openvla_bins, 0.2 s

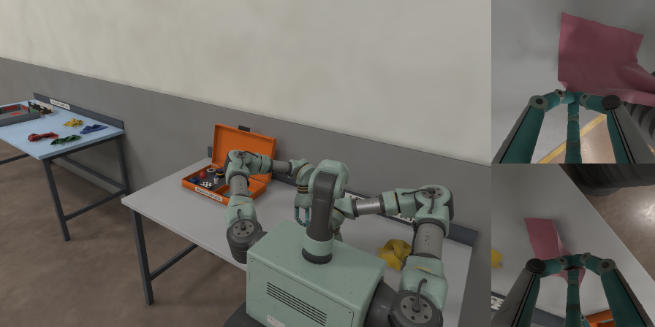R 285 345 1184, 2 81 58, -93 -21 32, 0, tips 0 -8 144, 6 1 144, -7 4 144. L 255 256 1374, 10 96 27, 69 12 -71, 0, tips 0 9 144, 7 -2 143, -6 -3 143. Base. Camera 966, 1 -90 -43

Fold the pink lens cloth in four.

117 135 130 128 128 128 0 128 128 128 128 128 128 128 128 128 117 134 129 128 128 128 0 128 128 128 128 128 128 128 128 128 128 128 128
